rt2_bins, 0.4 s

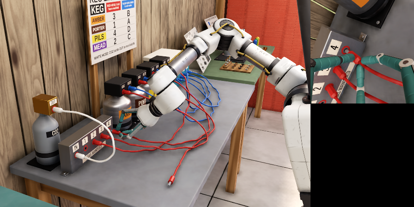R 725 56 60, 74 -1 -67, -67 1 -74, 13, tips 0 -23 200, 8 0 195, -8 0 195. Base. Camera 35 956 643, 48 -80 -37, -86 -52 0

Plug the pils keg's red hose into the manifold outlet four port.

0 139 129 129 128 107 133 237 128 128 128 128 128 128 128 128 128 128 128 128
